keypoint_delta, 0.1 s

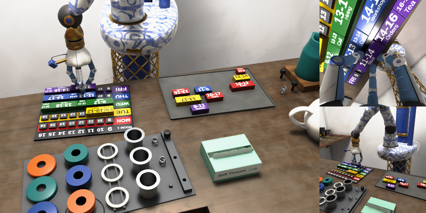R -270 670 875, 1 100 -7, -16 7 98, 30, tips 0 -32 147, 15 10 147, -16 10 147. Base. Camera 706, 1 66 75, 100 -1 0

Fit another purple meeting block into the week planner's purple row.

R500500500498501515503499485t500501499i502499499m499500500 B500500500
